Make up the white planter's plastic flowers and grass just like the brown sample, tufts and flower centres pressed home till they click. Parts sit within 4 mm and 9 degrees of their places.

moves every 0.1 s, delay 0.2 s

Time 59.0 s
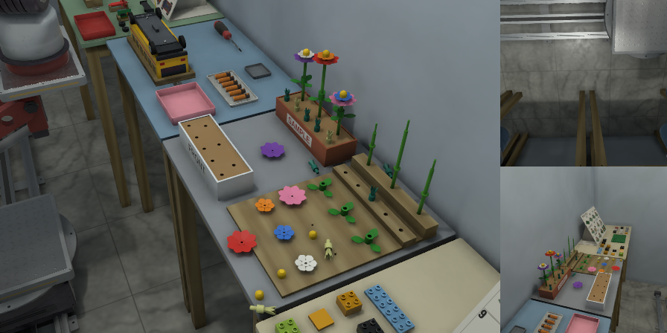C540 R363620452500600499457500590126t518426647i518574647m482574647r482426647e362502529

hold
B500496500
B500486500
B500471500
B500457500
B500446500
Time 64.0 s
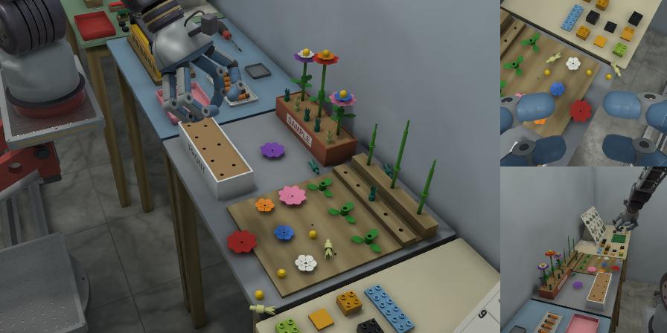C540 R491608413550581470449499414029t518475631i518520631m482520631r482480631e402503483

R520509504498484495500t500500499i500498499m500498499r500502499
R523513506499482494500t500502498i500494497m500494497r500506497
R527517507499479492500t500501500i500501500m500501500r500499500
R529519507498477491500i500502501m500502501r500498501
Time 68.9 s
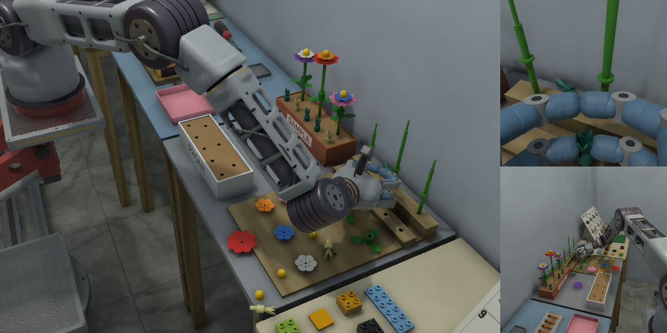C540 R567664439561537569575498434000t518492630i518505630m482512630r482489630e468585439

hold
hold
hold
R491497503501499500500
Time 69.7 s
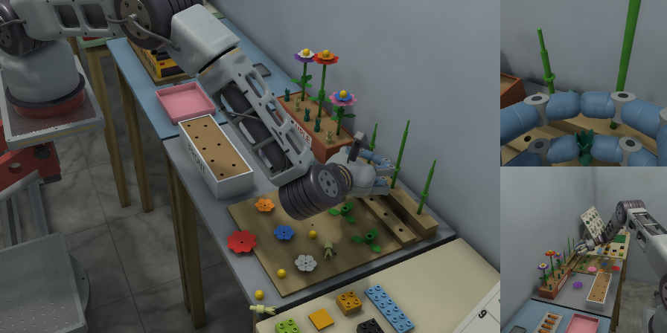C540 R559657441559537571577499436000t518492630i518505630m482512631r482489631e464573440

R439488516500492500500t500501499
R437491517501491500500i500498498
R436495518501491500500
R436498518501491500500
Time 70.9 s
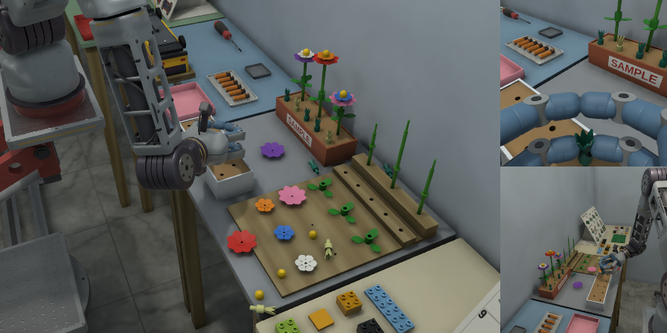C540 R486654462535535587593498463000t518492630i518505630m482512631r482489631e440545435

hold
hold
hold
R499506498
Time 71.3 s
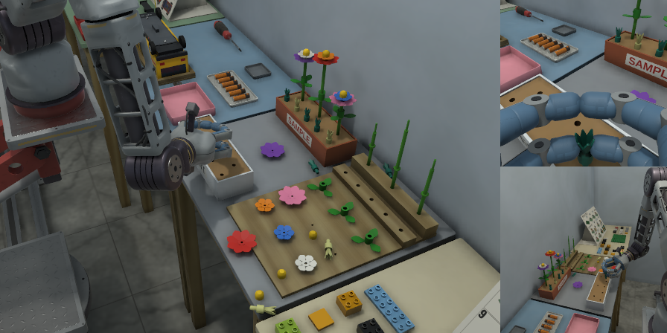C540 R482655463533535588594499465000t518492630i518505630m482512631r482489631e439544434

R499510496
R499511497
R500508500
R501506502
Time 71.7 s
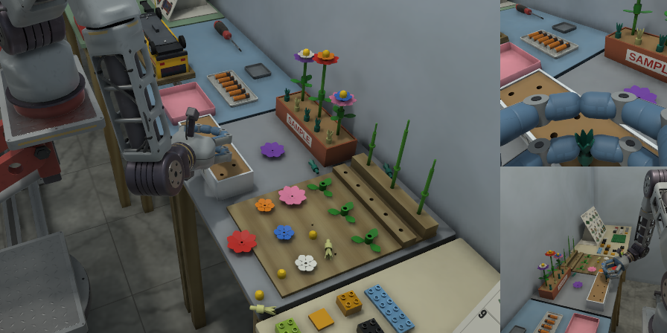C540 R482657462532535588594499466000t518492630i518505630m482512631r482489631e440546433

R501505502
R500505500
R500505499
R500503499
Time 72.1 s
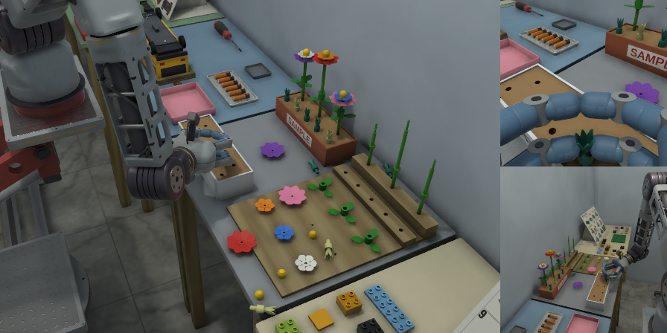C540 R482660462532535588594499466000t518492630i518505630m482512631r482489631e441549432

R500501499500500499500
hold
R500500500
hold
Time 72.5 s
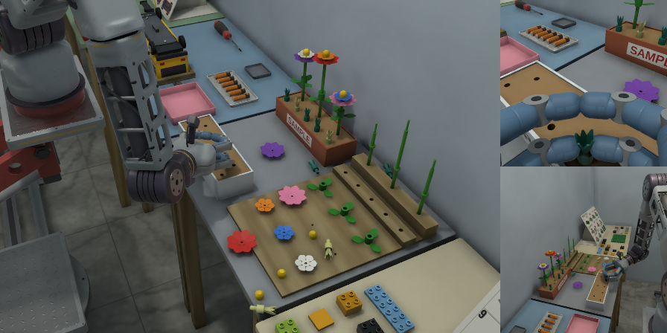C540 R482661462533535588594498466000t518492630i518505630m482512631r482489631e441550431

hold
hold
R500500501
hold
hold
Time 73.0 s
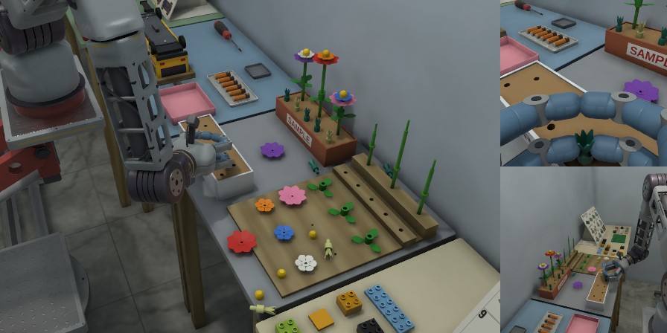C540 R482661462533535588594498466000t518492630i518505630m482512631r482489631e441550431

hold
R500503500
R500505500
R500507500
R500507500
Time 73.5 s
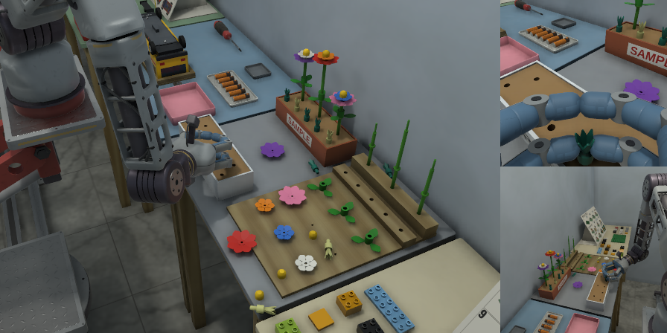C540 R482661462533535588594498466000t518492630i518505630m482512631r482489631e441550431

hold
hold
R500503500i500498499r500503499
R500501500t500499500i500502500m500499499r500501499
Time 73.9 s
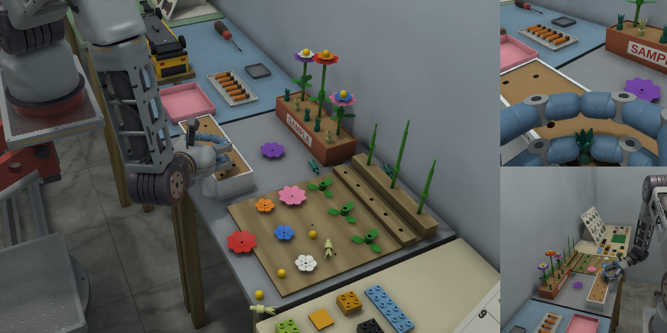C540 R482662462533535588594498466000t518492630i518505630m482512630r482489630e442551431

R500500500t500494500i500508500m500503500r500497500
Rt500491500i500512500m500505500r500494500
Ri500511501m500505501
hold
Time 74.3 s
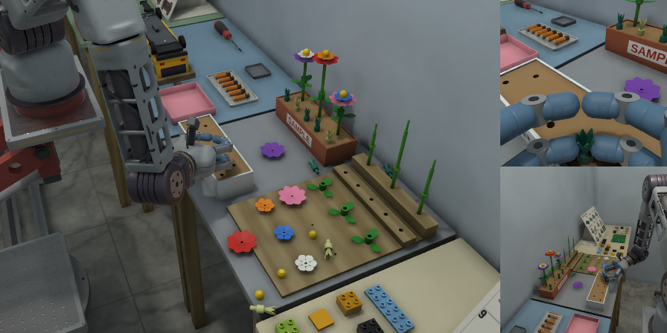C540 R482662462533535588594498466004t518489630i518509630m482513630r482488630e442551431

R499499498m500502500
R497494493i500501500
R495488487
R495481485i500499500
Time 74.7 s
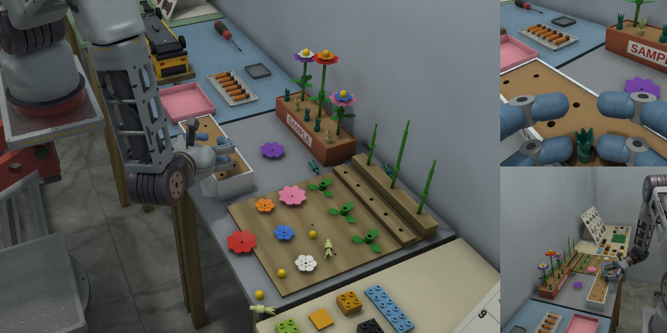C540 R482662462533535588594498466019t518483630i518517631m482517631r482483630e441551431

R495475485
R493471481
R492470477
R492476478
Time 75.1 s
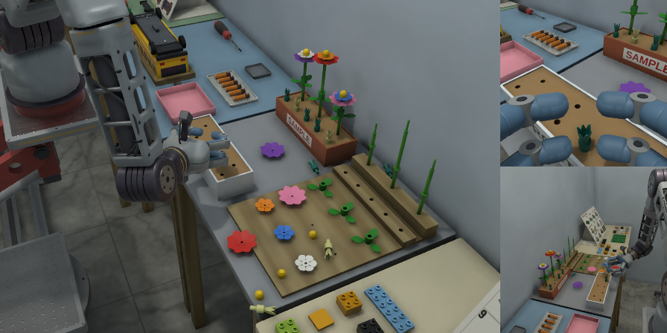C540 R479653455533535588594498466018t518483630i518517631m482517630r482483630e436546431

R494483483
R497491491
R499497497
hold
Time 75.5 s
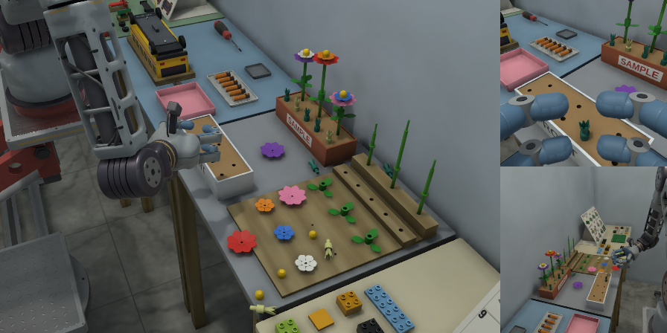C540 R476644447533535588594498465018t518483630i518517631m482517630r482483630e430540431

hold
R508501505497494500500t500497500i500504500m500504500r500496500
R517503511493488499500t500493500i500508500m500507500r500492500
R527505519489480498500t500490500i500511500m500510500r500490500
R532505523486474496500t500489500i500512500m500511500r500488500
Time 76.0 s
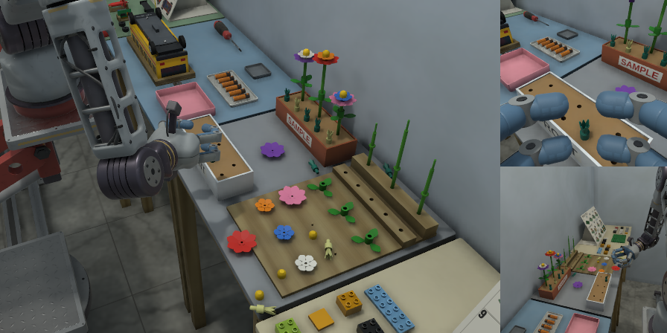C540 R478644448528538588596497471021t518481630i518518631m482519630r482482630e433540434

R536506527484470494500t500489504i500512504m500512504r500488504
R534506527483469491500t500489509i500512508m500512508r500488508
R533506527484469489500t500489513i500509511m500509511r500492511
R530506526486470488500t500489512i500511512m500511512r500489512
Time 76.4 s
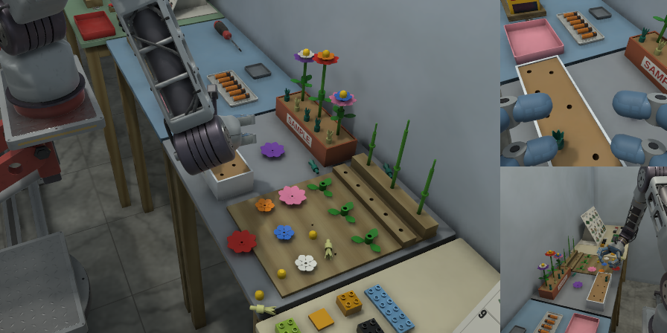C540 R489646456501552585599490505045t518469631i518530632m482530631r482470631e444540444

R528506525488471486500t500489508i500511509m500511509r500489509
R526505523490471485500t500489504i500512505m500512505r500488505
R524505520492471484500t500489501i500511502m500511502r500489502
R523506518494472483500t500490500i500510500m500510500r500490500
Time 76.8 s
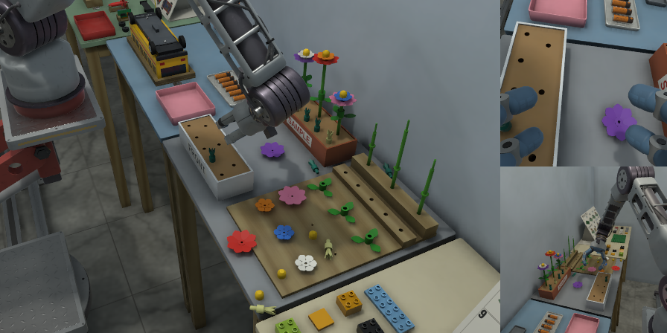C540 R503650468476573564581478555077t518453646i518547646m482547646r482454646e457540462

R522506515496473482500
R521506513498473481500
R521507511500473482500
R522508509502473482500
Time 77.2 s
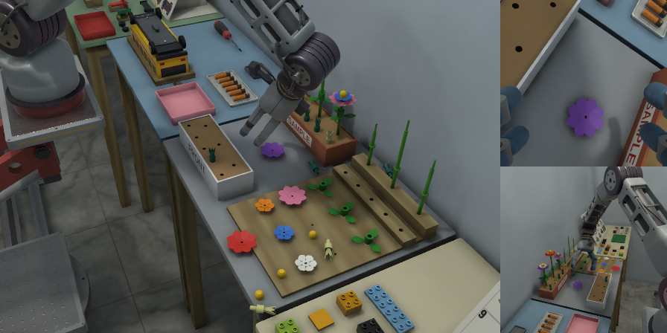C540 R513653475473584547544467584099t518442647i518557647m482557647r482443647e462540472

R522511506505474483500
R522511504507475484500
R523513501508476486500
R522512500509478487500
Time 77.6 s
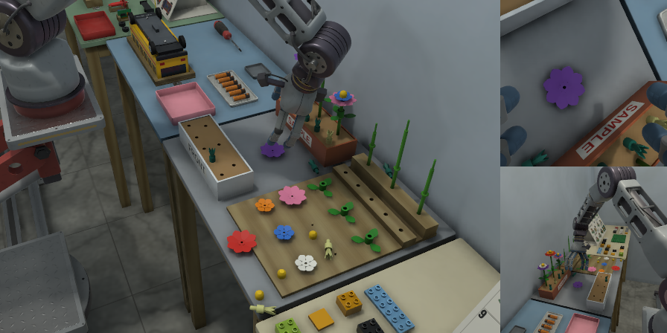C540 R522657478477588541499457591100t518442647i518558647m482558647r482442646e466544474

R518510499508483490500
R512506499505489494500
R506503499503495497500
R502501500
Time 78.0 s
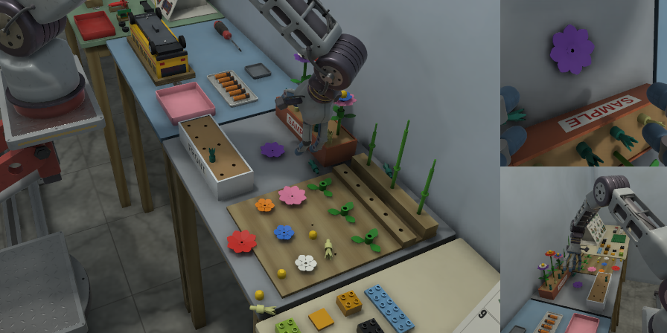C540 R530661478479587545469451581100t518442647i518558647m482558647r482442646e470551473

R500500500500500500500
hold
R500501500
R500507500
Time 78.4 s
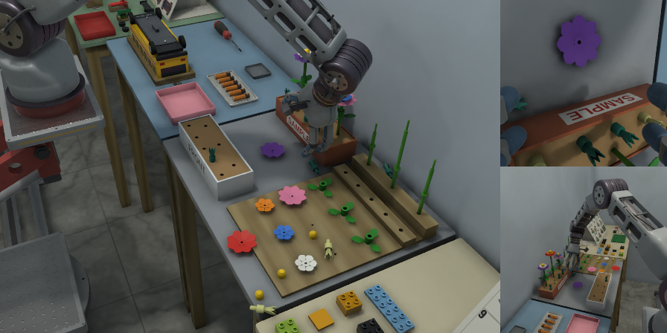C540 R532662478479587545463450578100t518442647i518558647m482558647r482442646e471553472

R501515500
R501519500
R501519500
R501514500
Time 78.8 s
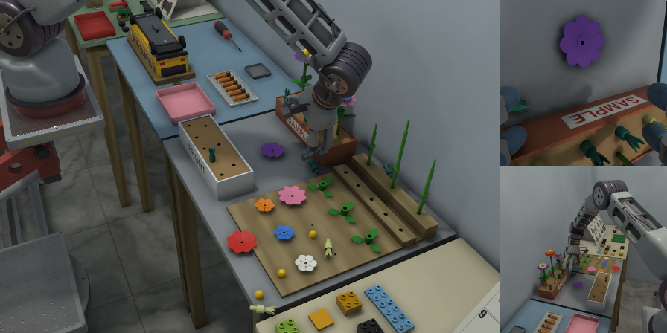C540 R532666478479586546464450578100t518442647i518558647m482558647r482442646e473556472

R500509500
R499505499
R498504498
R495502497
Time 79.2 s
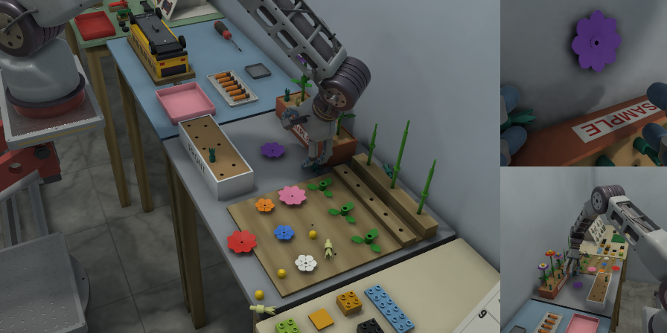C540 R532671478479586546464450578100t518442647i518558647m482558647r482442646e474558472

R493501496
R493500496
R494500497
R498502499
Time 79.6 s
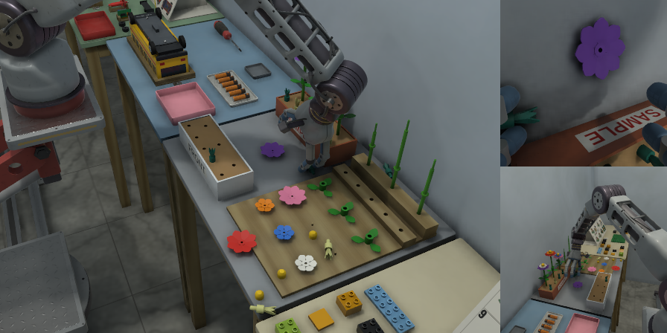C540 R530672476479587546464450579100t518442647i518558647m482558647r482442646e473558470

R503504502
R507505504
R506505504
R501505502
